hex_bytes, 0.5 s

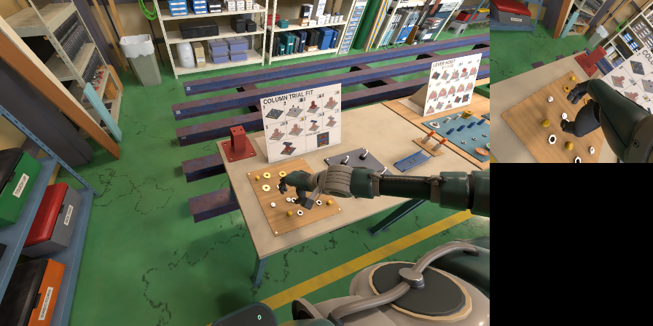R 165 595 356, -2 100 1, -64 -2 77, 44, tips 15 18 124, 24 77 126, 7 76 125, -10 40 66, -21 39 59. Base. Head -20 49. Camera 1558, 0 76 65, 100 0 0

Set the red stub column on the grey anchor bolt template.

8008008008008008008C1800800800800800800800800800800800800800800800803B90807800800
